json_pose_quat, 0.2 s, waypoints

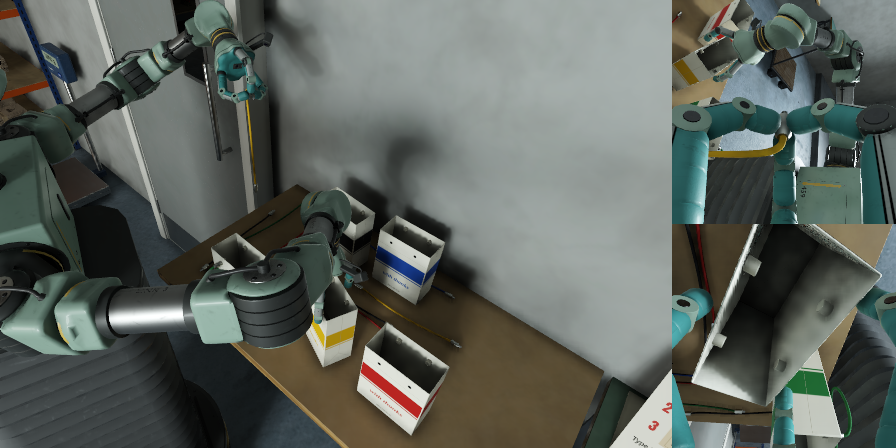R 528 -223 1046, -1 0 -100, -100 6 1, 117, tips 0 -66 147, 58 34 146, -58 33 147. L 515 89 1372, -1 -94 -34, 8 -34 94, 7, tips 0 11 132, 10 -6 131, -10 -5 131. Base. Camera 227 -730 1801, 40 62 -68, 87 -49 6
{"right": {"position": [0.528, -0.223, 1.046], "rotation": [0.002, 0.687, -0.727, -0.003], "gripper": 0.117, "thumb": [0.000, -0.066, 0.147], "index": [0.058, 0.034, 0.146], "middle": [-0.058, 0.033, 0.147]}, "left": {"position": [0.515, 0.089, 1.372], "rotation": [0.573, 0.819, 0.029, -0.025], "gripper": 0.007, "thumb": [0.000, 0.011, 0.132], "index": [0.010, -0.006, 0.131], "middle": [-0.010, -0.005, 0.131]}, "base": [0.000, 0.000, 0.000]}

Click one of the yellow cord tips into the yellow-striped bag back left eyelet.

{"right": {"position": [0.528, -0.224, 1.007], "rotation": [0.001, 0.687, -0.727, -0.002], "gripper": 0.109, "thumb": [0.000, -0.063, 0.147], "index": [0.053, 0.031, 0.146], "middle": [-0.054, 0.031, 0.147]}, "left": {"gripper": 0.006, "thumb": [0.000, -0.006, 0.118], "index": [-0.012, 0.007, 0.110], "middle": [0.012, 0.007, 0.110]}}
